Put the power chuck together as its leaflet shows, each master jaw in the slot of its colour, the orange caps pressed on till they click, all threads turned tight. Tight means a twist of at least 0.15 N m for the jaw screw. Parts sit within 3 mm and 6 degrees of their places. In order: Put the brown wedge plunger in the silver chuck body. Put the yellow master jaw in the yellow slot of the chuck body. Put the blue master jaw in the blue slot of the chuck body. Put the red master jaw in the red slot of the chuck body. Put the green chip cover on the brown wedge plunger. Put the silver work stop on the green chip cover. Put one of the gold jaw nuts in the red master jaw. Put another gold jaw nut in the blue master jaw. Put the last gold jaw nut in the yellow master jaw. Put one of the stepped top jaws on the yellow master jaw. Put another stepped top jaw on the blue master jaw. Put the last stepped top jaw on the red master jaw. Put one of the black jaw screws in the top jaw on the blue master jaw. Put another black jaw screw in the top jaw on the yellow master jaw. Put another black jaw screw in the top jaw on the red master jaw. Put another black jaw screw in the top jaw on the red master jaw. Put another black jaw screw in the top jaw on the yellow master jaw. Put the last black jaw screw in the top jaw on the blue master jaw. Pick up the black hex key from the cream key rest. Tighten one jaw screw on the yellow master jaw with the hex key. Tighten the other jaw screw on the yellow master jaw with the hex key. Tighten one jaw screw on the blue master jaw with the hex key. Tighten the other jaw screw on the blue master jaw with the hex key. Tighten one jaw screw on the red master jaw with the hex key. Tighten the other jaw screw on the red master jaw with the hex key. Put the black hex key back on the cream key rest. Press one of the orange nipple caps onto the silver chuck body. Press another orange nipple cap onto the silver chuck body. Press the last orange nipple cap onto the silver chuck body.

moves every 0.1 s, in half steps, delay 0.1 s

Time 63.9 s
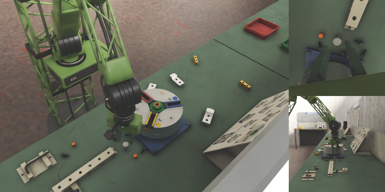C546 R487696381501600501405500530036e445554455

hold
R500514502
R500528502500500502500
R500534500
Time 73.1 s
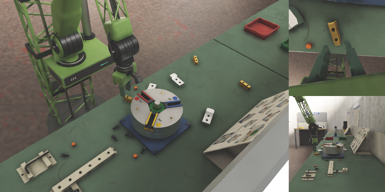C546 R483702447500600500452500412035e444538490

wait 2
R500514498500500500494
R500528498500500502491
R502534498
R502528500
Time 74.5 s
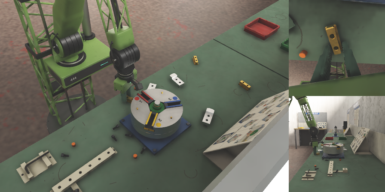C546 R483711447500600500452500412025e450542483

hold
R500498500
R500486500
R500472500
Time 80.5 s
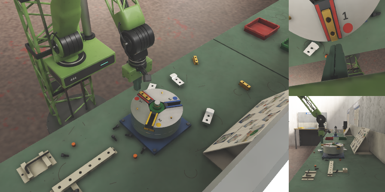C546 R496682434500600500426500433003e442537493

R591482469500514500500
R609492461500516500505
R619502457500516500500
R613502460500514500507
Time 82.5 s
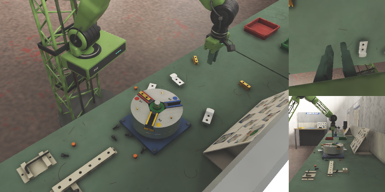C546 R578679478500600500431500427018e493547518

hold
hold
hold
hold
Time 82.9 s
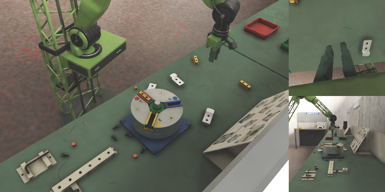C546 R579679479500600500432500427018e495547521

hold
R518510499500502500500
R541522498500506500506
R569540496500508500500
R588550494500510500510
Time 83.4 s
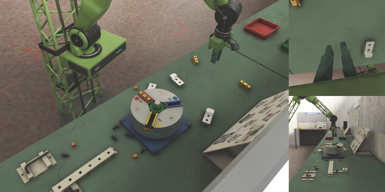C546 R583681479500600501430501428018e499549520

R602558494500512500500
R604560495498514500504
R602556494498514500500
R596554494500512498500
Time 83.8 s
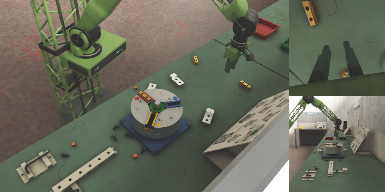C546 R603692478499600500424500435032e517562516

R575542497500510498500
R549526497
R524510499498504498500
R508504499498502498503
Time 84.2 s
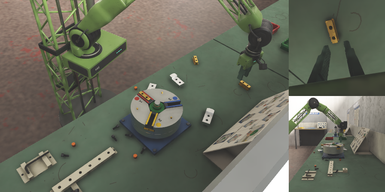C546 R619701477499600500420500440032e531574513

R500500500500500500500
hold
hold
hold
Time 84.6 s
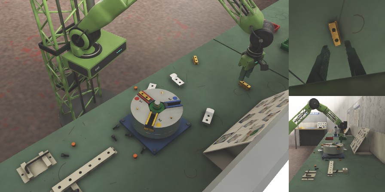C546 R621702477499600500419500441035e532575513

hold
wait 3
R498500500
hold
hold
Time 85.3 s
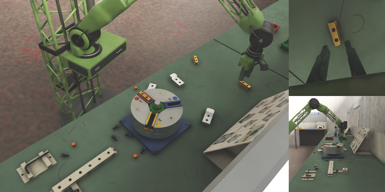C546 R620702477500600500419500441035e531574513

hold
R500514498500500500493
R500528498500500498490
R500534500
R500526500
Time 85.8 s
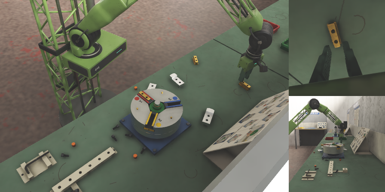C546 R620705477500600500419500441025e532576513

R500522500
R500520500
R500512500
hold
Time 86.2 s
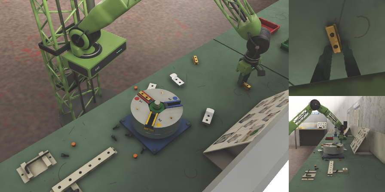C546 R620710477500600500419500441025e534578512

hold
R500500500500500500475
hold
hold
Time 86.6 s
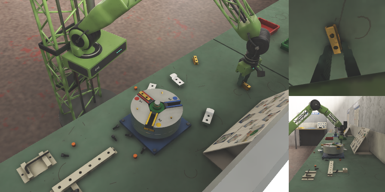C546 R620711477500600500419501441024e534578512

hold
R500496500
R500484500
R500470500
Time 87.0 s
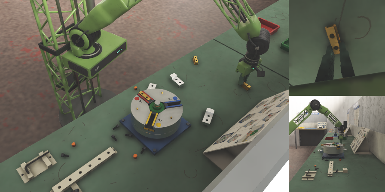C546 R620711477500600500419500441014e534578512

R500464500
R500466500
R500478500
hold
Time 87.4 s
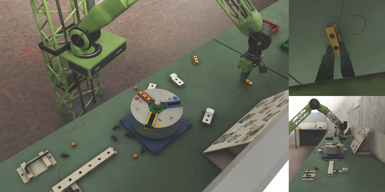C546 R620704477500600500419500441014e532575513

hold
hold
hold
R484496486500514500500
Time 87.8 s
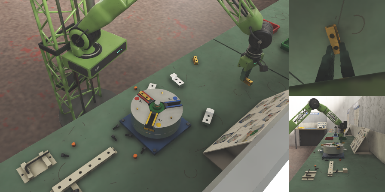C546 R620703477500600500419500441014e532575513

R466490471500530500500
R440482451500550500500
R422480436500566500500
R412476425500576500500
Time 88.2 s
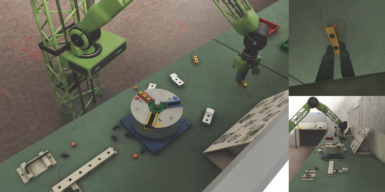C546 R611701469500600500406500465014e527572510

R408476424500578502500
R406476424500580502500
R406476422500580502500
R406474422500580502500
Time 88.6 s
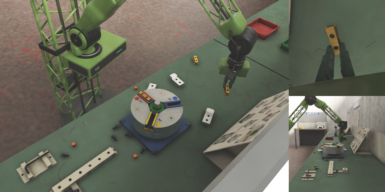C546 R591696453500600500403500523014e514565502

R408476422500580502500
R406476424500580500500
R408476424498578500500
R410476426498576502500
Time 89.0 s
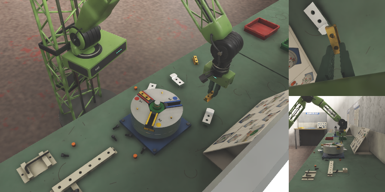C546 R571691436500600501433500574014e501559495

R419478432500570502500
R439482447500554500500
R460490466500536500500
R480496483500518502500
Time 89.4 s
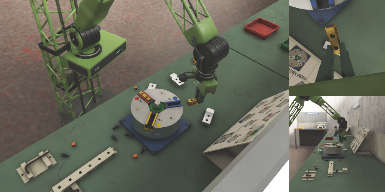C546 R556687423501600500473500596014e490556489

R491498493500506502500
hold
hold
hold
R492498499
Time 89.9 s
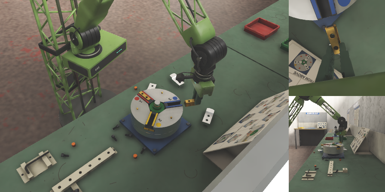C546 R554686421500600500478500597014e488556488

R482498495498502500500
R480498495
R484498498500500500500
R486500498
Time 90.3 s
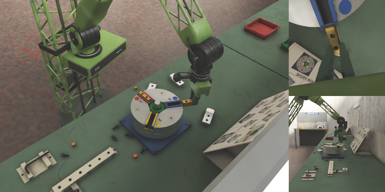C546 R551686421500600499478501598014e487555489

R482498495
R477498495
R473498494
R471498494
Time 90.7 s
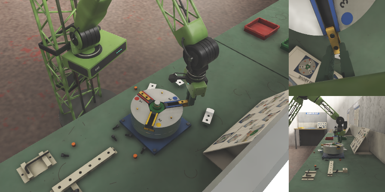C546 R547686420500600500478500598014e484554488

R473500494
R482500495
R494498497
R500498500
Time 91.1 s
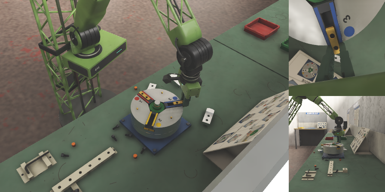C546 R542686419500600500478500598014e481553488

hold
R500500500500500500510
R500500500500500500504
R502500500
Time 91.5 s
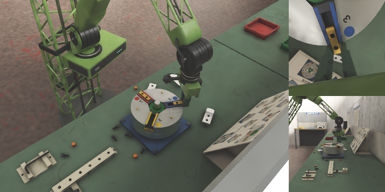C546 R542686419500600500478500598023e481553488

R512500504
R523500505
R529500506
R525502506500500500482
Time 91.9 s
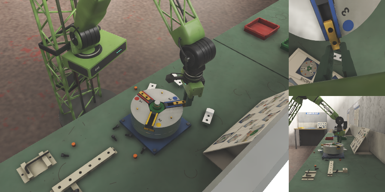C546 R546686420500600500478500598018e483553488

R516504504
R504504501
R494502497
R488500496
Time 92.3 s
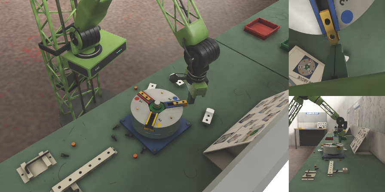C546 R548687420500600500478500598000e485554488

R486500498
R484500498
R484500498
R482502495
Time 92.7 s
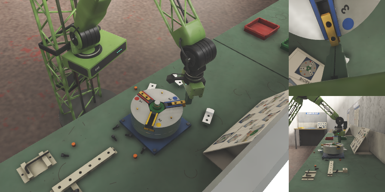C546 R545687419500600500478500598000e483554488

R484502496
R486500496
R492500499
hold
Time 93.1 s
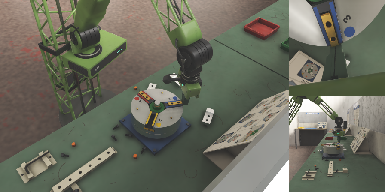C546 R542687419500600500478500598000e482553488

hold
hold
R508482501
R515468508500498500510
R521466535500488500507
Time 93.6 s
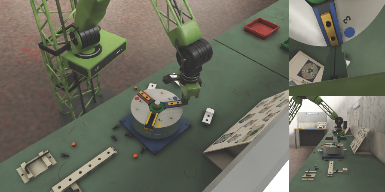C546 R542686419500600500478500598000e481553488

R525480564500476500508
R529498595500466500500
R530516613500458500505
R531526624500452500500
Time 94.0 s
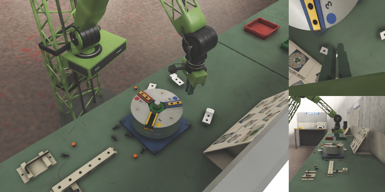C546 R548681431500600500463500593008e482549497

R529526623500452500504
R529528623502454500500
R529528621502454500504
R529526621502452500500
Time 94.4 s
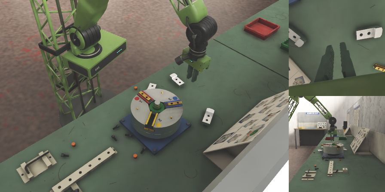C546 R554687458500600499433500575016e486546509

R529526623502452500505
R529526623502454500500
R531526624500454498504
R531526622500452498500
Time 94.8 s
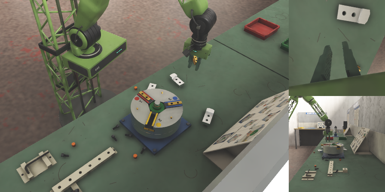C546 R560693484500600500412500547025e491545521

R529528621502452500504
R529528619502456500500
R527524611502458500500
R522518586502466500500
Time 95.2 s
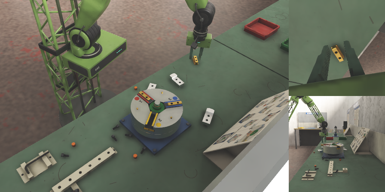C546 R566699510500600499401500514033e497546533

R514512559502478500500
R506506529502490500500
hold
hold
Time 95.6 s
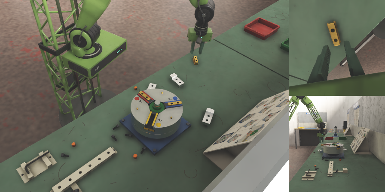C546 R570702524500600500400500496033e501547540

R500500500500500498500
hold
R500500500500500500500
R502502500500500500496
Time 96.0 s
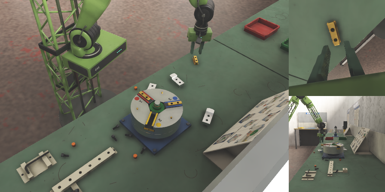C546 R569702524500600500400500495033e501546540

R502514498
R500528498500500500496
R500534498
R500530500
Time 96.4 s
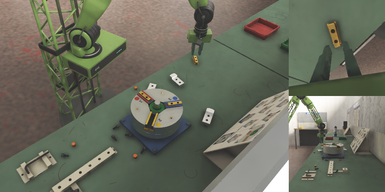C546 R570705524500600500400500495025e503548539

R502524500
R500518500
R500510500
R500504500
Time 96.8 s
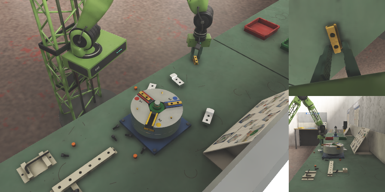C546 R570710524500600500400500495025e508550538

hold
R500500500500500502475
hold
hold
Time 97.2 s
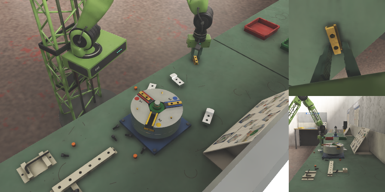C546 R570711524500600500400500495025e508551538

hold
hold
hold
R500492500
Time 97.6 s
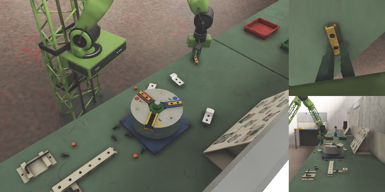C546 R570711524499600500400499495014e508551538

R500478500
R500466500
R500462500
R500472500
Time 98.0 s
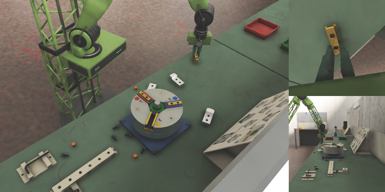C546 R570706524500600500400500495014e505549539

hold
R500498498
hold
hold
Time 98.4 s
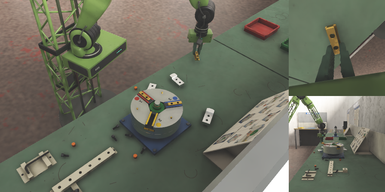C546 R570703524499600500400499495014e503547539

R496490483500488500500
R493478463500472500500
R488464440500454500500
R487454423500442500500
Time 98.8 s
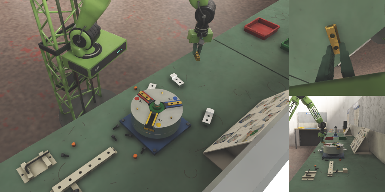C546 R569700518499600500402500481014e501547538

R484448413500436500500
R484448413500434500500
R486458427498444500500
R489468448498460500500
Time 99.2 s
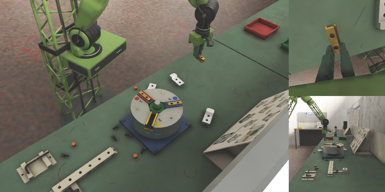C546 R566690500500600501421500439014e492543531

R496482471498478500500
R500494488500492500500
hold
hold
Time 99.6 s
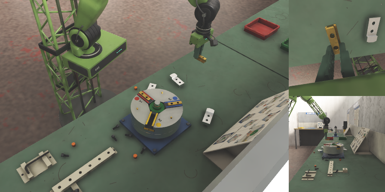C546 R565686495500600500430500428014e489542528

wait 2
B499497493
B497491477
B496484459
B495479446
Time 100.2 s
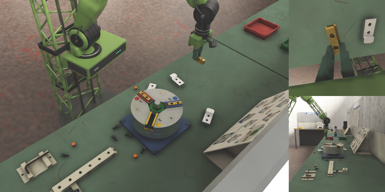C546 R562687490500600500428500430014e487542525

B495478443
B497481449
B499487463
B500494483
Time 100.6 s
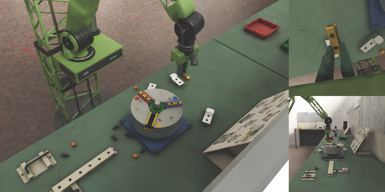C546 R541686460500600501418501443014e472542506

hold
hold
hold
hold
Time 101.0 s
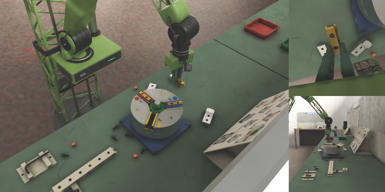C546 R537686455500600500416500445014e470542503

R492488483500486500500
R483476461500468500500
R473462437500452500500
R469454423500440500500
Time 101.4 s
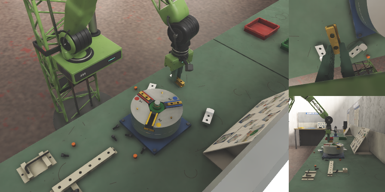C546 R535684451500600500423500436014e468542502

R463454418500434500500
R466460416498434500500
R466468416498434500500
R465478418500432500500
